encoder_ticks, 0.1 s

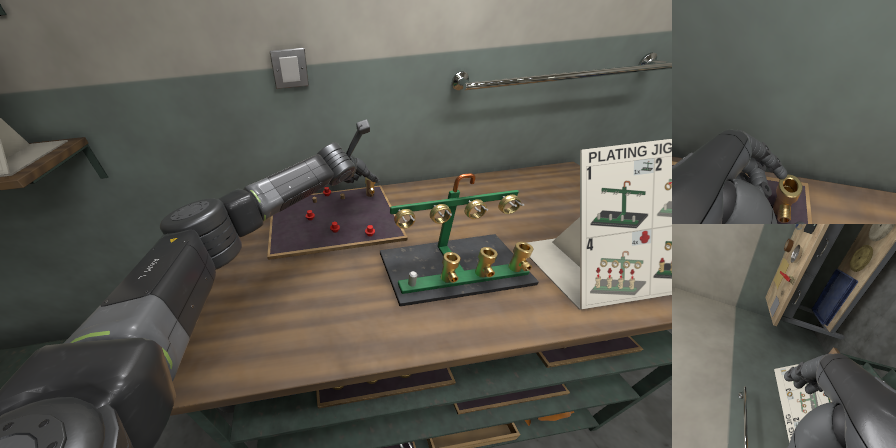R joints 29 135 26 131 -100 56 13, 410 -258 1338, 91 39 10, 40 -81 -43, 96, tips 15 -12 123, 21 106 124, 4 106 125, -13 107 122, -28 104 102. L joints 83 42 -73 59 40 -43 108, 778 382 922, 65 -38 -66, -51 -86 1, 30, tips 15 -16 124, 15 -78 125, 6 -43 74, -10 -40 66, -21 -39 60. Torso joints 217. Base. Head 33 32. Camera 126 49 1316, 64 46 -61, 54 -84 -6
2381,3579,2347,3540,908,2688,2200,96,15,-12,123,21,106,124,4,106,125,-13,107,122,-28,104,102,2994,2528,1217,2714,2507,1554,3274,30,15,-16,124,15,-78,125,6,-43,74,-10,-40,66,-21,-39,60,217,0,0,2048,2421,2416

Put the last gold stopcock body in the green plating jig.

2382,3579,2347,3540,908,2687,2200,96,15,-12,123,21,106,124,4,106,125,-13,107,122,-28,104,102,2999,2486,1222,2620,2522,1591,3236,30,15,-15,124,15,-78,125,6,-44,74,-10,-40,66,-21,-39,60,217,0,0,2048,2419,2415
